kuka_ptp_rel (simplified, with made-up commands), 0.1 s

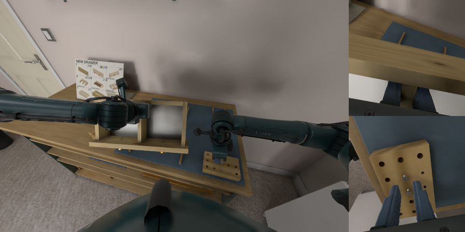R joints 66 50 -84 121 -110 97 0, 353 -212 79, -5 -16 -99, 94 -33 0, 20. L joints 101 39 -108 126 32 -70 95, 510 88 244, 82 -15 -56, -18 -98 1, 14. Torso joints 465. Base. Head -5 42. Camera 114 -7 549, 74 -7 -67, -9 -100 0

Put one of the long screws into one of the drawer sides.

R: PTP_REL {A1 -0.59, A2 -0.34, A3 -0.37, A4 -0.79, A5 -0.53, A6 -0.56, A7 -0.30}
L: GRIP(0.4)
